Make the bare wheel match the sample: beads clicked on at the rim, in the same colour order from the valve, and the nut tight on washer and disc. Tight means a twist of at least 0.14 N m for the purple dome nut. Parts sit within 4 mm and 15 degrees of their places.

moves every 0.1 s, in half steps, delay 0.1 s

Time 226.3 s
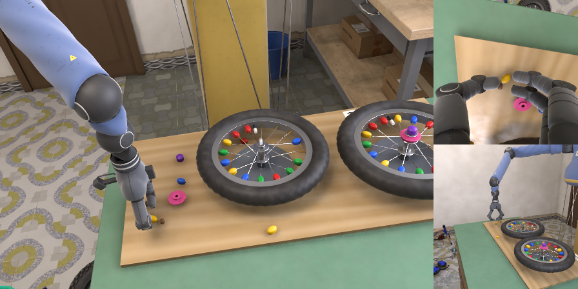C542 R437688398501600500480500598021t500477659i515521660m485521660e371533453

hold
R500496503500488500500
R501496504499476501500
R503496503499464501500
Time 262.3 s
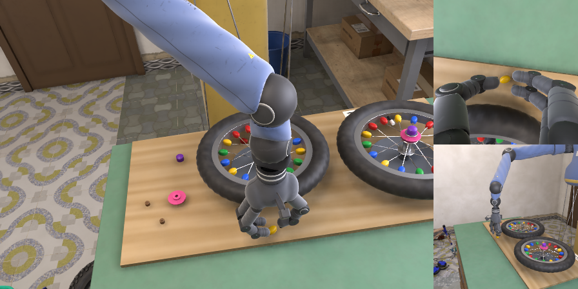C542 R513688382500600500402500481022t500477659i515521661m485521660e437540431

R504516504
R503514503
R500512503
R500510503
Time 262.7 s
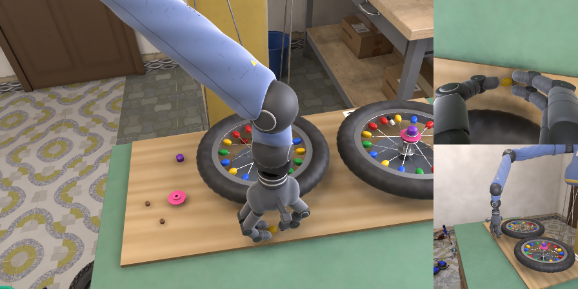C542 R514692383500600501402500480022t500477659i515521661m485521660e438543431

R500510503
R501508501
R501504501
hold
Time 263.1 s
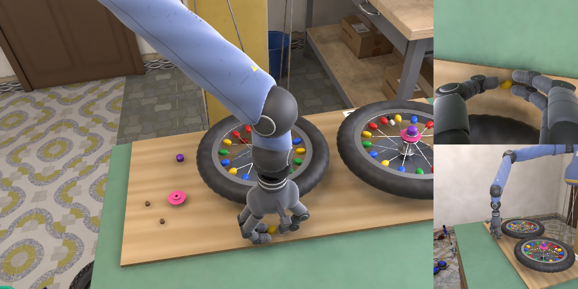C542 R514694382500600501402500480022t500477659i515521661m485521660e439544431

hold
Rt500506500i500494500m500495500
hold
Rt500505500i500494500m500495500
Rt500504500i500494500m500494500
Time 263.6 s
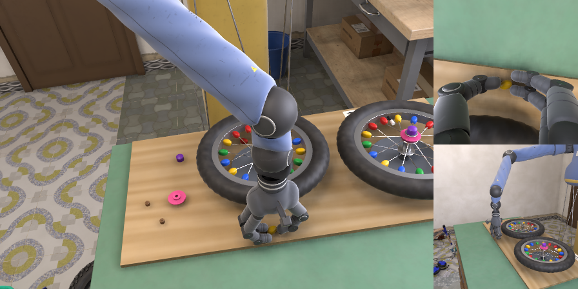C542 R514695383500600501402500480014t500481659i515517661m485518660e439545431

Rt500498500i500494500m500499500
Ri500494499
Rt500500499i500498499m500498498
Rt500503499m500497499
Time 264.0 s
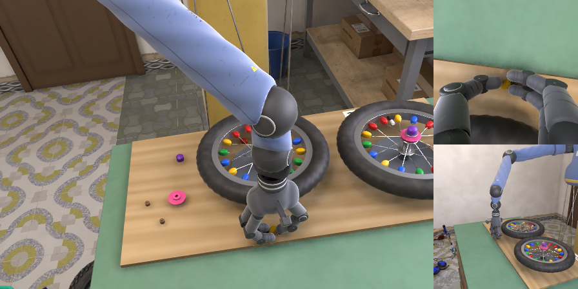C542 R514694382500600501402500480010t500481659i515510660m485516661e439545431

Rt500505498i500499499m500496498
Rt500506497i500498498m500495498
hold
Ri500498499m500494497
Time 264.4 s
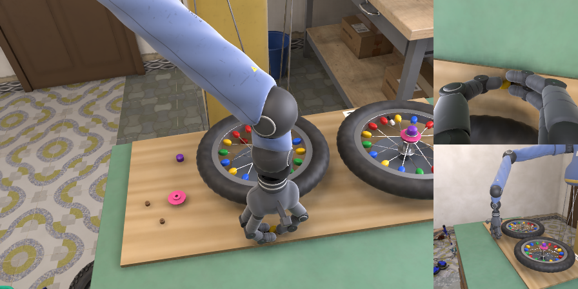C542 R514694382500600501402500480008t500482659i515509659m485516661e439545431

hold
Rm500493497
hold
Rt500503499m500497499
Rt500500499m500499500
Rt500498500i500502500m500502500
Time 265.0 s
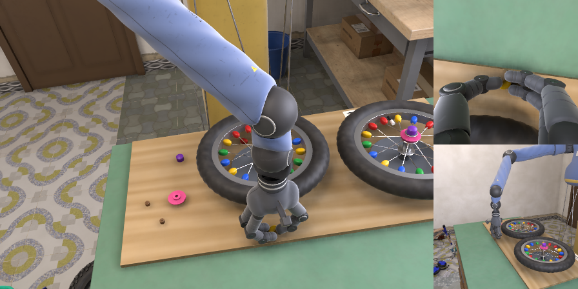C542 R514694382500600501402500480007t500482659i515507658m485516661e439544431

Rt500497500i500504500m500503500
Rt500496500i500506500m500505500
Ri500510501m500503499
Rt500499500i500509502
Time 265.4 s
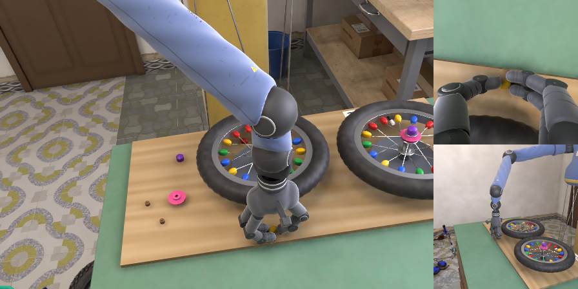C542 R514695382500600501402500480013t500479659i515510658m485519661e439545431

hold
hold
hold
R500496503500504500500m500499500
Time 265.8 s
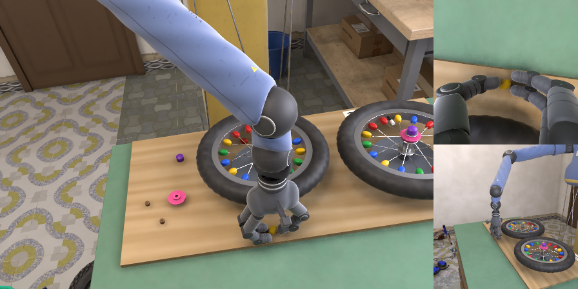C542 R514695382500600501402500480019t500478659i515519660m485520660e439545431

R501496504500510500500
R501496504500514500500
R501498504500516500500
R500498503500516500500
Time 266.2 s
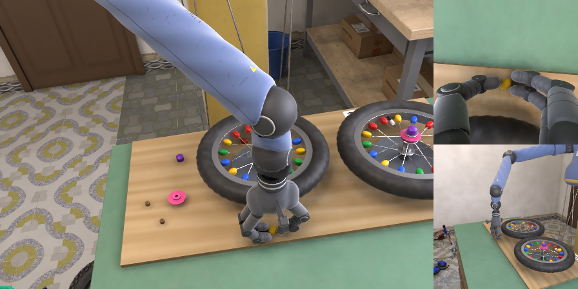C542 R514694383500600501401500488018t500478659i515519660m485520660e438545431

R498496504500516500500
R500496503500514500500
R501498504
hold
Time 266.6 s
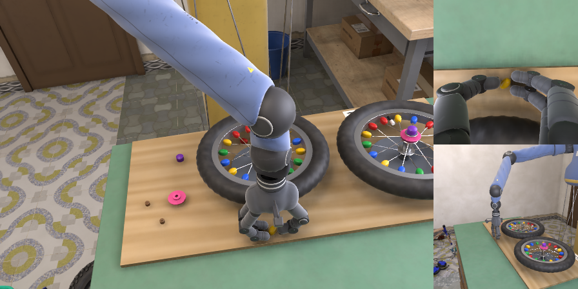C542 R514694383500600501400500498018t500478659i515519660m485519660e437546432

hold
Rt500505500i500495500m500495500
hold
Rt500505500i500495500m500495500
Rt500504500i500495500m500495500
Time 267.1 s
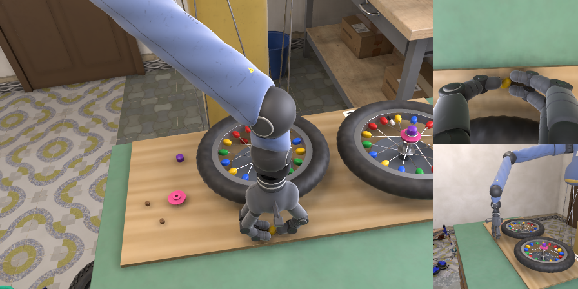C542 R514694383500600501400500498012t500482659i515516660m485516660e437547432

Rt500499500i500495500m500499500
Ri500495500m500500499
Ri500495500
Rt500502499i500500499m500498499
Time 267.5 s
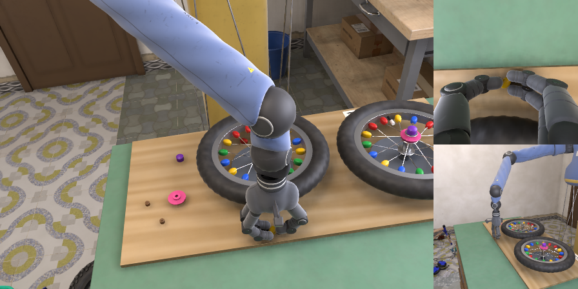C542 R514694383500600501400500498007t500483659i515510660m485514660e437547432

Rt500504498i500500499m500497499
Rt500506500i500498500m500496500
Rt500501500i500500501m500499500
Rt500502499i500498500m500498499
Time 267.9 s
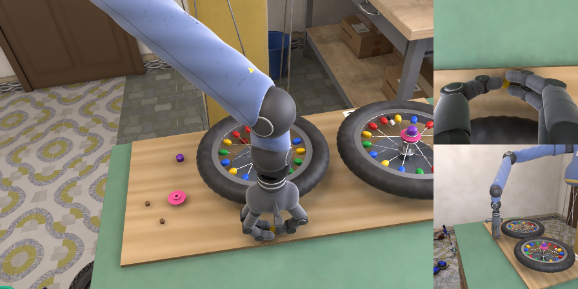C542 R514694383500600501400500498005t500484659i515509659m485514660e437547432

Rt500504497i500498498m500496497
hold
Ri500498500m500495498
Ri500498500
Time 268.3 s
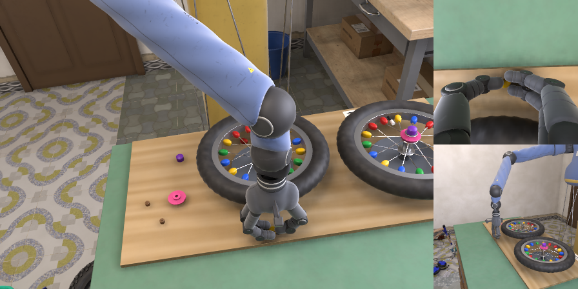C542 R514694383500600501400500498003t500485658i515507658m485515660e437547432

Rt500502499i500500501m500496499
Rt500503498m500496498
hold
Rt500502499m500498499
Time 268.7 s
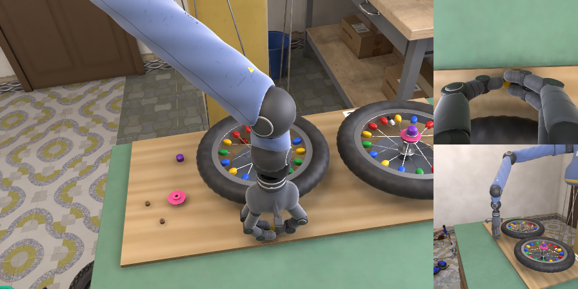C542 R514694383500600501400500498003t500485659i515506659m485514660e437547432

Rt500500501m500499500
Rt500498500i500502500m500502500
Rt500497500i500503500m500503500
Rt500495500i500505500m500505500
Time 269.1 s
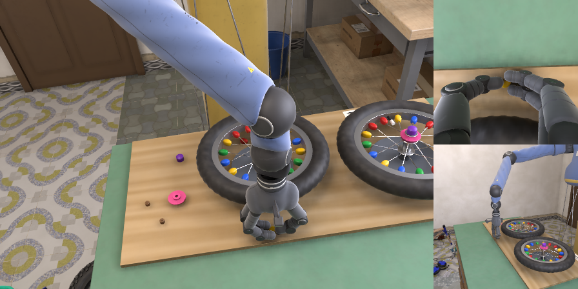C542 R514694383500600501400500498005t500484659i515507659m485515660e437547432

Rt500495500i500511501m500506500
Rt500497500i500511501m500503500
hold
hold
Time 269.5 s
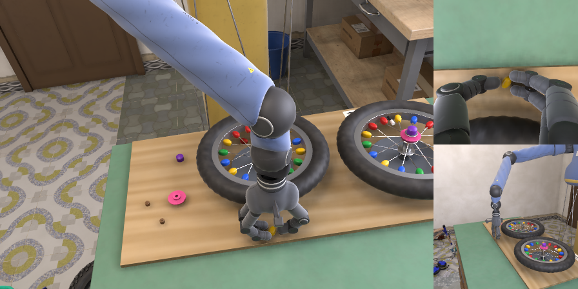C542 R514694383500600501400500498017t500479659i515516659m485520660e437547432

hold
R500496500499504501500
R500496500499510501500
R499498499500514500500
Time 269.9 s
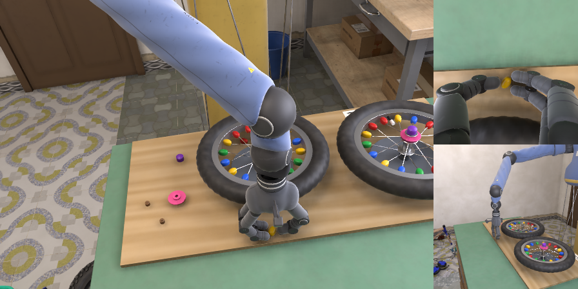C542 R514694383500600500400500500019t500478659i515519660m485520660e437547432

R499498499500516500500
R499496499500514500500
hold
hold
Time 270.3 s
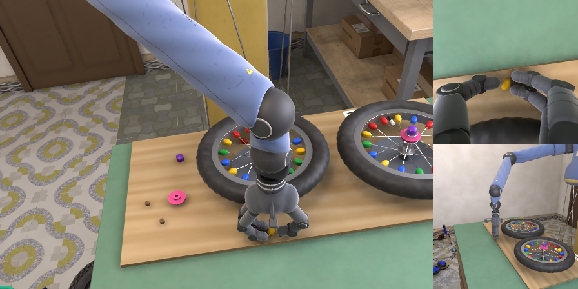C542 R513694382500600501401500510019t500478659i515519660m485520660e437548432

hold
Rt500507500i500495501m500495500
hold
Ri500495500m500495500
Rt500504500i500494500m500495500
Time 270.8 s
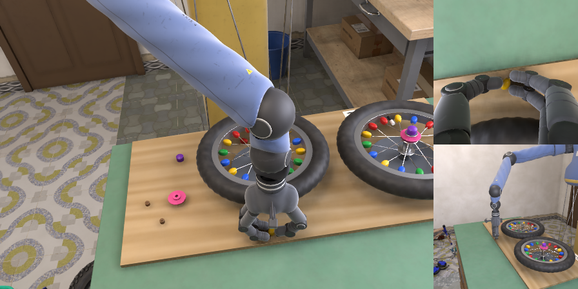C542 R513694382500600501401500510009t500484659i515515661m485516660e436548432

Rt500498500i500494500m500499500
hold
Rt500501499i500499499m500498499
Rt500504498i500499498m500497498
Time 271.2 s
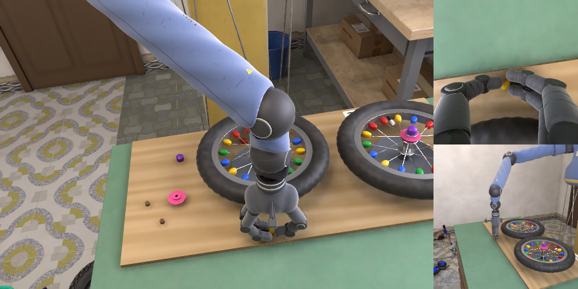C542 R513694382500600501401500510006t500483659i515510661m485515661e436548432

Rt500505497i500498498m500496498
Rt500506497m500495498
Rm500494497
hold
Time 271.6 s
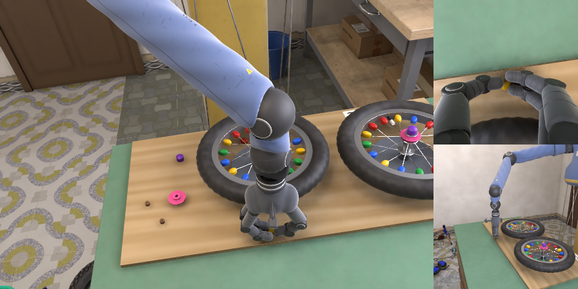C542 R513694382500600501401500510005t500485658i515508659m485516661e436548432

R500498503
hold
hold
R501484501e504490499
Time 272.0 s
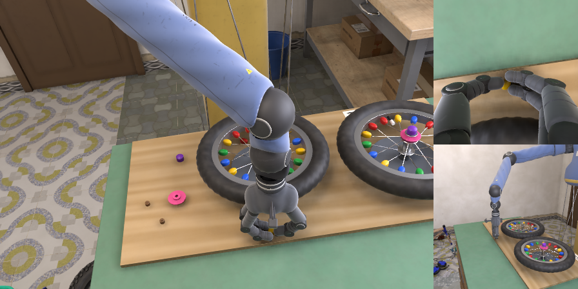C542 R513694382500600501401500510004t500485659i515508659m485516661e436548432

R501468501
R503448503
R502436509
R502416517500498500500
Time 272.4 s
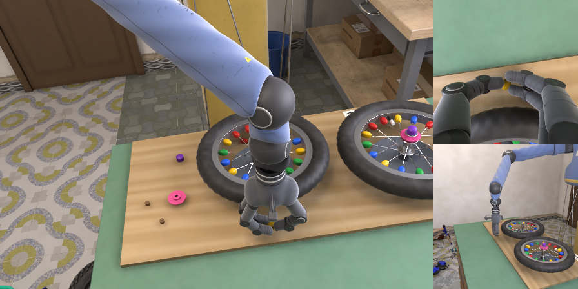C542 R513687382500600500401500510004t500485659i515508659m485516661e435544431

R500410535500496500500
R503418560500492500500
R504436584501488501500
R506456601501484501500
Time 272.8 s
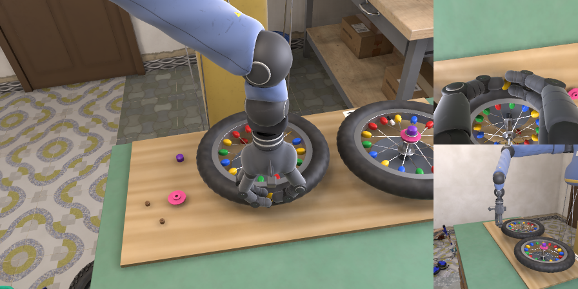C542 R513670391500600499400500506004t500485659i515508659m485516661e427533431

R506470606501484501500
R504478611501484501500e479486503
R504480611500484500500e486486502
R505480612500484500500
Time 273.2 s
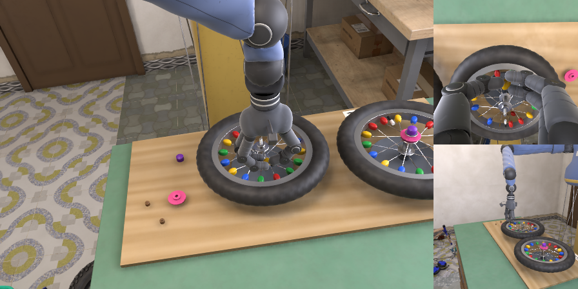C542 R513664413500600499400500495004t500485659i515508659m485516661e420528432

R507482611501484501500
R507492611501486501500
R505504609501484501500
R504518608501484501500
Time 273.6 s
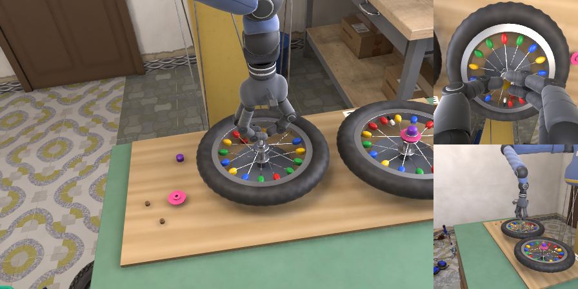C542 R514662433500600498401500485004t500485659i515508659m485516661e418526432

R504530602500486500500e518528499
R505534594500488500500e518534499
R504530581500488500500e517534501
R502522561501492501500e511528500
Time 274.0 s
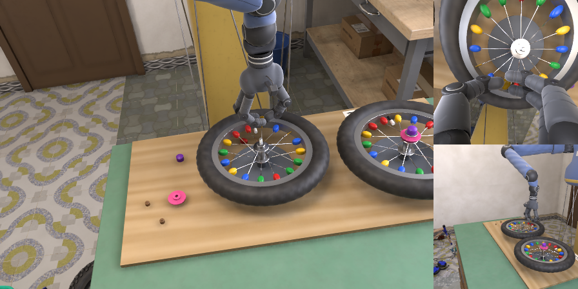C542 R514668456500600497403499474004t500485659i515508659m485516661e422532432

R502514544501494501500t500504498m500492496e508520500
R502508526e503510500
hold
hold
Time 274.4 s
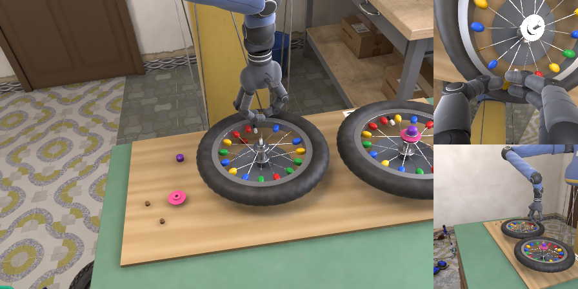C542 R514671463499600498405499470004t500485659i515508659m485516661e425536432

hold
R503502494501498499500
R503506489502496496500
R503510489503496497500
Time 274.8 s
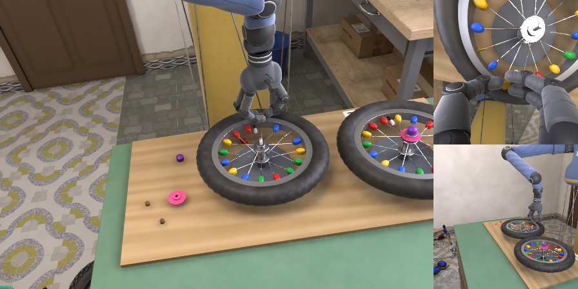C542 R515672462500600498405500469004t500485659i515508659m485516661e424536432

R502514493
R503516497501498499500
R504518502
R503516503
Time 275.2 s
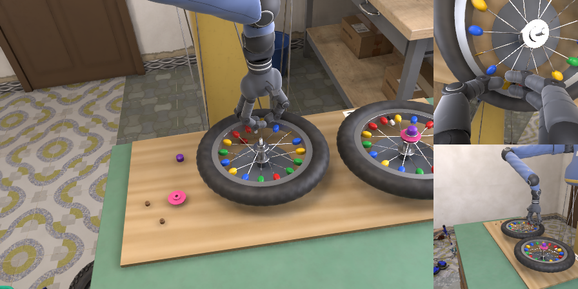C542 R515675461501600500405501467004t500485659i515508659m485516661e422538432

R501514504
R500508503
hold
hold
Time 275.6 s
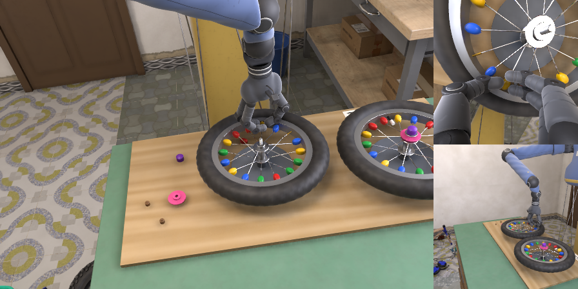C542 R515678461502600500405502467004t500485659i515508659m485516661e422541433

hold
Rt500502499m500496498
Rt500499500m500499500
Rt500498500i500502500m500502500
Rt500497500i500503500m500503500
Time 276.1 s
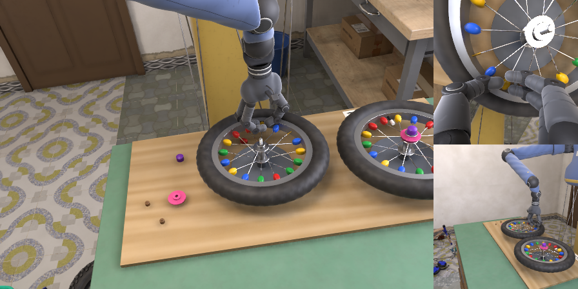C542 R515678461502600500405502467004t500485659i515508659m485516661e422541433

Rt500495500i500508501m500505500
Rt500497500i500508501m500502500
hold
Rt500499500m500499499
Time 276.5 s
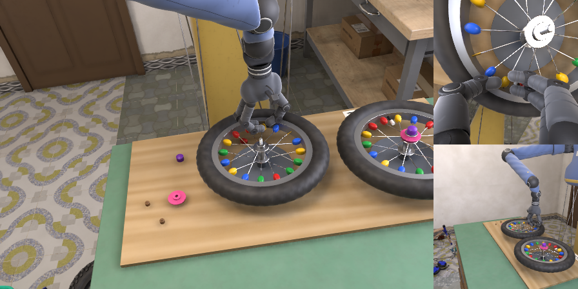C542 R515678461502600500405502467012t500481659i515513659m485519661e422541433

R501494501497506500500
R500488500496514501500t500499500
R499486499494520503500i500501500
R500490497493524504500
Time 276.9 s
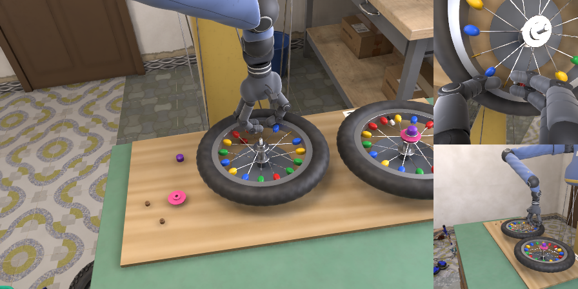C542 R515678461502600499405501470015t500480659i515517660m485519660e422540433

R501494499494518503500
R501496501496508501500
hold
hold
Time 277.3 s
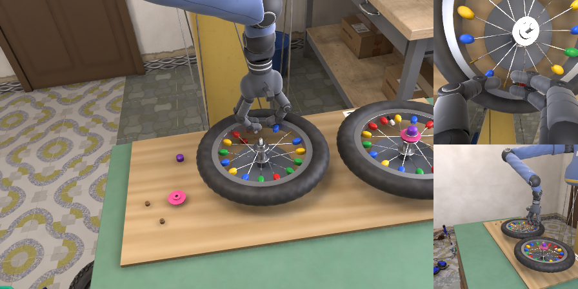C542 R514676460500600495401499484016t500480659i515518660m485519660e424540432

R501498501t500505500i500496500m500495500
hold
Rt500505500i500496500m500495500
Rt500504500i500496500m500495500
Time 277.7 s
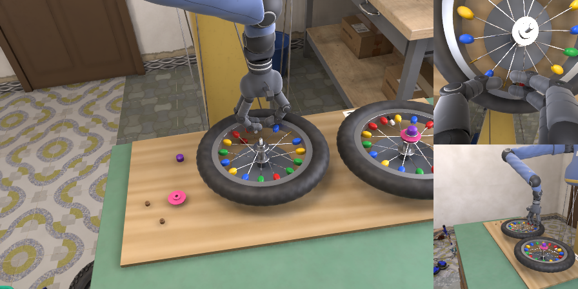C542 R514676460500600494401499484009t500483659i515515660m485515660e424540432

Rt500503500i500496500m500495500
Rt500504500i500496500m500495500
Rt500504500i500496501m500495500
Rt500504500i500496501m500497500
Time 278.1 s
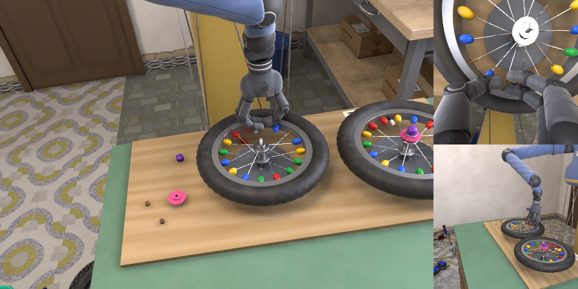C542 R514676460500600494401499484000t500488659i515511660m485510660e424540432

R501502501t500501499i500499499m500499499
R501510501t500502498i500497498m500497498
R501516504t500504498i500496498m500496498
R501518504t500504498
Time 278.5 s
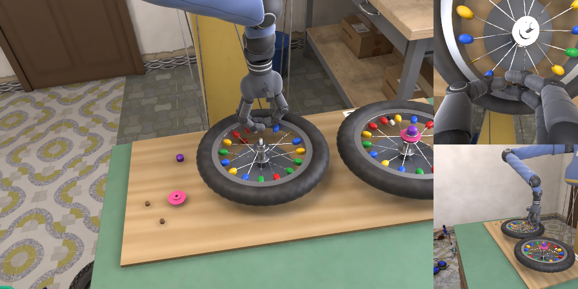C542 R514677460500600494401499484000t500491658i515507659m485507659e424541432

R501514501i500498499
R501508501t500500501i500501500m500500501
Rt500501500i500499500m500499500
R499508501t500502499i500498499m500498499
